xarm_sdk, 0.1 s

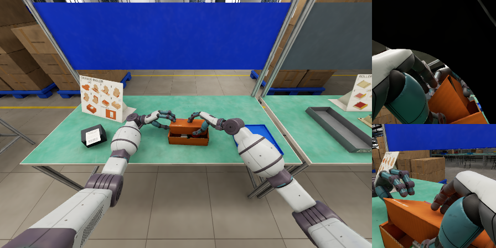R 707 -44 131, 5 68 -73, 89 31 34, 65, tips 21 16 153, 30 99 154, 5 104 154. L 736 95 128, -10 -90 -42, -4 43 -90, 53, tips 20 -21 153, 29 -95 155, 6 -94 154. Base. Head 0 45. Camera 170 0 690, 71 0 -71, 0 -100 0
right.set_servo_cartesian([707.5, -44.1, 130.5, 155.1, -35.9, 124.2])
right.set_gripper_position(462)
right.move_thumb(21.3, 16.4, 152.8)
right.move_index(29.8, 99.1, 154.4)
right.move_middle(5.3, 104.0, 154.5)
left.set_servo_cartesian([736.0, 95.2, 128.1, -115.1, -4.7, 175.7])
left.set_gripper_position(378)
left.move_thumb(20.4, -21.5, 152.6)
left.move_index(29.4, -95.5, 154.6)
left.move_middle(5.7, -94.0, 153.9)
base.move(0.0, 0.0, 0.0)
head.move(-0.1, 45.0)

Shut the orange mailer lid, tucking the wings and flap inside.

right.set_servo_cartesian([688.7, -40.5, 115.1, 158.5, -35.4, 123.8])
right.set_gripper_position(360)
right.move_thumb(20.0, 18.6, 152.5)
right.move_index(29.8, 98.6, 154.4)
right.move_middle(6.3, 102.0, 154.4)
left.set_servo_cartesian([737.0, 103.2, 134.0, -115.6, -4.7, 175.7])
left.set_gripper_position(434)
left.move_thumb(21.4, -15.4, 153.6)
left.move_index(29.4, -99.5, 154.6)
left.move_middle(5.7, -99.0, 154.9)
base.move(0.1, 0.1, 0.0)
